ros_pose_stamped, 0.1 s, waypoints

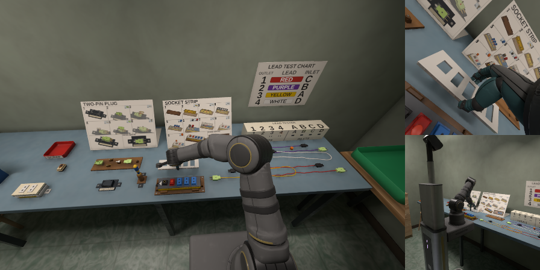R 508 246 79, 1 0 -100, 100 -1 1, 52, tips 13 8 104, 18 73 106, 3 74 105. Base. Camera 23 153 724, 73 -5 -68, -7 -100 0
pose: {position: {x: 0.5080, y: 0.2460, z: 0.0786}, orientation: {x: 0.710, y: 0.704, z: 0.003, w: 0.002}}
gripper: {position: 0.0523}
thumb: {thumb_x: 0.0128, thumb_y: 0.0085, thumb_z: 0.1043}
index: {index_x: 0.0181, index_y: 0.0732, index_z: 0.1057}
middle: {middle_x: 0.0035, middle_y: 0.0736, middle_z: 0.1052}
base: {forward: 0.0000, left: 0.0000, turn_left: 0.000}

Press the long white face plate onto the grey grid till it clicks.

pose: {position: {x: 0.4269, y: 0.2423, z: 0.0710}, orientation: {x: 0.710, y: 0.704, z: 0.000, w: 0.000}}
gripper: {position: 0.0373}
thumb: {thumb_x: 0.0140, thumb_y: 0.0335, thumb_z: 0.0996}
index: {index_x: 0.0176, index_y: 0.0567, index_z: 0.1046}
middle: {middle_x: 0.0035, middle_y: 0.0630, middle_z: 0.1040}
base: {forward: -0.0001, left: -0.0003, turn_left: 0.000}
